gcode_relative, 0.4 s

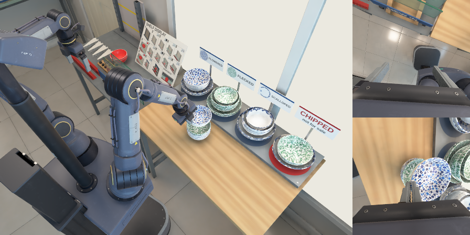R 466 -212 153, 31 -8 -95, 92 -24 32, 3. L 330 308 383, 0 0 -100, 0 -100 0, 110. Base. Camera -150 -604 1084, 50 38 -78, 56 -83 -5

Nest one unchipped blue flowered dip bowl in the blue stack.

T1 G91 G1 X71.9 Y40.5 Z19.7 A0.3 B0.3 C5.2 S0.0
T2 G91 G1 X0.4 Y-0.1 Z-0.1
